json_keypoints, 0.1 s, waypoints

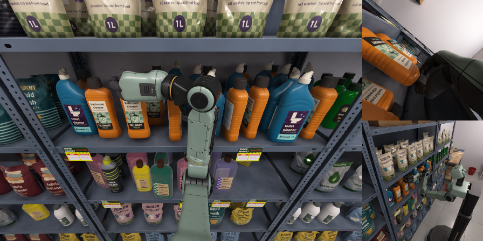R 586 165 1377, 88 48 3, -48 88 0, 37, tips 20 28 148, 31 84 150, 9 84 150, -13 52 68. Base. Head 0 31. Camera 121 0 1512, 85 0 -52, 0 -100 0
{"arm": {"points": [480.5, 106.7, 1373.4, 599.2, 139.8, 1377.5, 571.9, 189.3, 1377.4], "thumb": [19.7, 28.2, 148.3], "index": [30.9, 83.9, 149.9], "middle": [8.6, 83.8, 150.1], "ring": [-13.4, 51.7, 67.7]}, "base": [0.0, 0.0, 0.000], "head": [0.000, 0.550]}

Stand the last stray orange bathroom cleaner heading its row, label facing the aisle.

{"arm": {"points": [484.8, 111.2, 1374.4, 600.1, 150.0, 1379.0, 580.4, 186.5, 1378.9], "thumb": [19.0, 55.7, 140.4], "index": [28.7, 70.1, 146.5], "middle": [7.7, 70.9, 145.8], "ring": [-13.4, 50.8, 67.6]}, "base": [-0.1, 0.0, 0.000], "head": [-0.004, 0.551]}
